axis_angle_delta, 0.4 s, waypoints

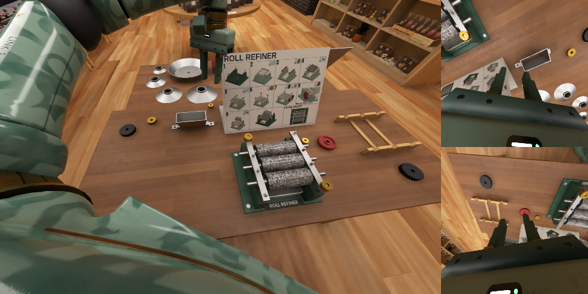R 509 -359 1128, 30 1 -95, -72 66 -22, 35. L 538 231 1074, -16 2 -99, 11 99 0, 35. Base. Camera 149 29 1320, 53 23 -82, 40 -92 0

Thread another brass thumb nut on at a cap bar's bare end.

right position: 1.4 -2.2 1.9; rotation: -0.18 -0.98 0.00 1.8
left position: 6.0 3.9 -0.4; rotation: -0.02 0.08 1.00 43.7
base: 0.0 0.0 0.0
